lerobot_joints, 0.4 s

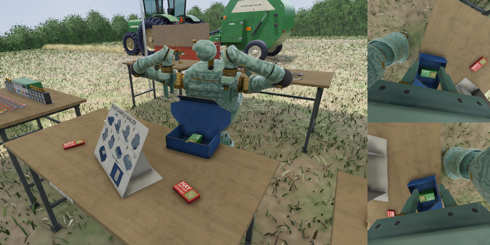R joints 132 38 -80 106 -114 139 118, 450 -160 280, -3 0 -100, -99 11 3, 50. L joints 129 39 -77 100 -126 146 92, 491 180 284, 2 0 -100, 99 -12 2, 51. Torso joints 173. Base. Camera 1479 347 623, -84 -35 -42, -37 93 -4
{"right_j1.pos": 132.5, "right_j2.pos": 38.1, "right_j3.pos": -80.1, "right_j4.pos": 106.3, "right_j5.pos": -113.6, "right_j6.pos": 138.9, "right_j7.pos": 118.2, "right_grip.pos": 46, "left_j1.pos": 128.7, "left_j2.pos": 38.6, "left_j3.pos": -76.9, "left_j4.pos": 100.0, "left_j5.pos": -126.4, "left_j6.pos": 145.8, "left_j7.pos": 92.5, "left_grip.pos": 46, "t1.pos": 172.7, "forward.pos": 0.0, "left.pos": 0.0, "turn_left.pos": 0.0}

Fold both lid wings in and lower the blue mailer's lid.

{"right_j1.pos": 130.5, "right_j2.pos": 39.1, "right_j3.pos": -78.3, "right_j4.pos": 110.3, "right_j5.pos": -112.9, "right_j6.pos": 138.3, "right_j7.pos": 121.7, "right_grip.pos": 46, "left_j1.pos": 128.4, "left_j2.pos": 39.7, "left_j3.pos": -77.7, "left_j4.pos": 102.8, "left_j5.pos": -123.7, "left_j6.pos": 145.1, "left_j7.pos": 96.4, "left_grip.pos": 46, "t1.pos": 172.8, "forward.pos": 0.0, "left.pos": -0.1, "turn_left.pos": 0.0}
